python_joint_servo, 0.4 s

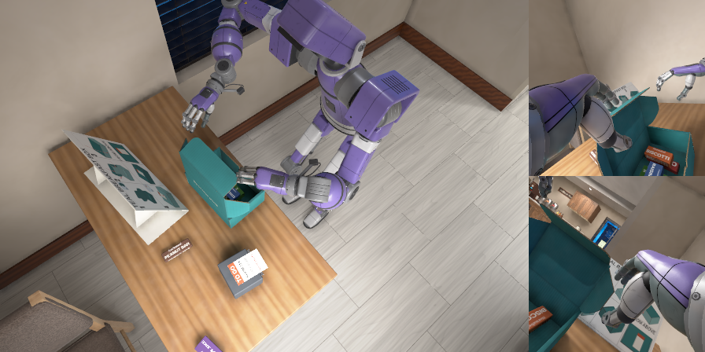R joints 28 84 -26 137 -12 -31 86, 477 -221 234, 60 19 -78, 73 28 63, 66, tips 15 7 124, 21 87 125, 4 87 125, -12 87 122. L joints 43 10 9 128 -114 86 173, 461 78 291, 19 -63 -75, -66 48 -58, 65, tips 15 -7 124, 21 -86 126, 4 -87 126, -13 -87 121. Torso joints 442. Base. Camera 769 497 1291, -30 -35 -89, -78 62 2
right.servo_j([0.486, 1.467, -0.450, 2.394, -0.203, -0.540, 1.499])
right.gripper.move(0.066)
right.move_thumb(0.015, 0.007, 0.124)
right.move_index(0.021, 0.087, 0.125)
right.move_middle(0.004, 0.087, 0.125)
right.move_ring(-0.012, 0.087, 0.122)
left.servo_j([0.758, 0.167, 0.153, 2.233, -1.990, 1.501, 3.013])
left.gripper.move(0.065)
left.move_thumb(0.015, -0.007, 0.124)
left.move_index(0.021, -0.086, 0.126)
left.move_middle(0.004, -0.087, 0.126)
left.move_ring(-0.013, -0.087, 0.121)
torso.move(0.442)
base.move(0.000, 0.000, 0.000)

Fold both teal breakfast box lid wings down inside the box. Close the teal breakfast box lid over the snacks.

right.servo_j([1.010, 1.424, -0.734, 2.195, 0.836, -0.391, 0.628])
right.gripper.move(0.065)
right.move_thumb(0.014, 0.006, 0.124)
right.move_ring(-0.013, 0.088, 0.122)
left.servo_j([0.859, 0.152, 0.175, 2.112, -2.055, 1.569, 2.992])
left.move_thumb(0.015, -0.006, 0.124)
left.move_index(0.022, -0.086, 0.126)
left.move_middle(0.004, -0.087, 0.125)
